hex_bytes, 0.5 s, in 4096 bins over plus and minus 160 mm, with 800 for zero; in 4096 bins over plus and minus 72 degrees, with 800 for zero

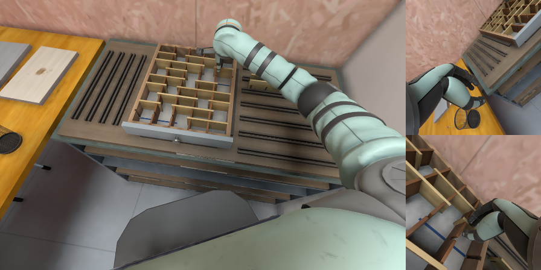R 80 497 547, -1 100 -5, 15 5 99, 17, tips 12 24 105, 18 53 105, 4 55 105. L -469 359 159, 1 100 0, -17 0 -99, 25, tips 13 -20 104, 18 -58 105, 3 -58 105. Base. Camera 588, 3 89 45, 100 -4 0

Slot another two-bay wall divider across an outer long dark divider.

5F67F26187F2802810B0F8007E68008037F18007FC8018007FF7FA802800800800AEE800800800800800800800800800800800800
